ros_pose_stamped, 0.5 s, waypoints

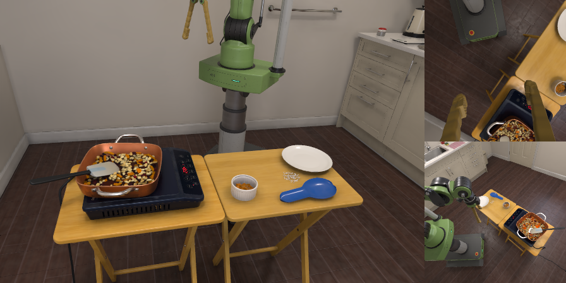R 536 73 435, 0 0 -100, 0 100 0, 96. Camera 1526 728 667, -76 -43 -49, -52 85 5
pose: {position: {x: 0.5360, y: 0.0729, z: 0.4349}, orientation: {x: 0.000, y: -1.000, z: 0.000, w: 0.000}}
gripper: {position: 0.0960}

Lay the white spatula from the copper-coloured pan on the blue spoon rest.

pose: {position: {x: 0.5679, y: 0.0725, z: 0.4228}, orientation: {x: 0.022, y: -1.000, z: 0.003, w: -0.002}}
gripper: {position: 0.0920}
